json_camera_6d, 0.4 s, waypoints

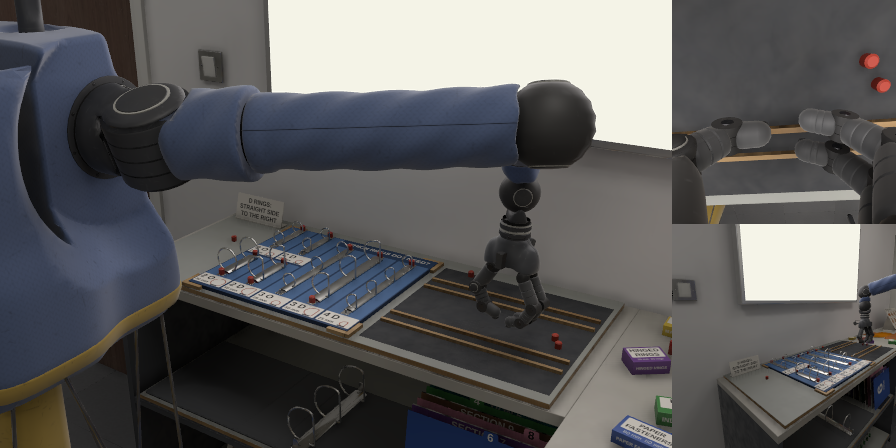R 333 190 1596, -5 95 32, 74 25 -63, 22, tips 0 -23 159, 15 22 160, -15 21 160. Base. Camera 1599, -1 -93 -36
{"arm": {"position": [0.333, 0.190, 1.596], "rotation": [0.671, -0.209, 0.711, 0.740, 0.248, -0.626], "gripper": 0.022, "thumb": [0.000, -0.023, 0.159], "index": [0.015, 0.022, 0.160], "middle": [-0.015, 0.021, 0.160]}, "base": [0.000, 0.000, 0.000]}

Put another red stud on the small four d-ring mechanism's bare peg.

{"arm": {"position": [0.431, 0.219, 1.562], "rotation": [0.672, -0.212, 0.709, 0.740, 0.239, -0.629], "gripper": 0.022, "thumb": [0.000, -0.023, 0.159], "index": [0.015, 0.022, 0.160], "middle": [-0.015, 0.021, 0.160]}, "base": [0.000, 0.000, 0.000]}
